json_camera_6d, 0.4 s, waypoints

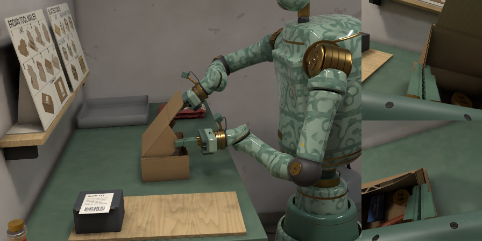R -37 -23 1823, -79 60 13, -4 -25 97, 2. L -9 74 1602, -99 8 -8, -10 -29 95, 2. Base. Camera 641, -5 -96 -28
{"right": {"position": [-0.037, -0.023, 1.823], "rotation": [-0.610, -0.760, -0.222, -0.035, -0.253, 0.967], "gripper": 0.002}, "left": {"position": [-0.009, 0.074, 1.602], "rotation": [-0.056, -0.953, -0.299, -0.096, -0.293, 0.951], "gripper": 0.002}, "base": [0.000, 0.000, 0.000]}

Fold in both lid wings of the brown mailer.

{"right": {"position": [-0.037, -0.024, 1.822], "rotation": [-0.610, -0.762, -0.220, -0.034, -0.253, 0.967], "gripper": 0.003}, "left": {"position": [-0.008, 0.075, 1.602], "rotation": [-0.060, -0.953, -0.297, -0.098, -0.290, 0.952], "gripper": 0.003}, "base": [0.000, 0.000, -0.001]}
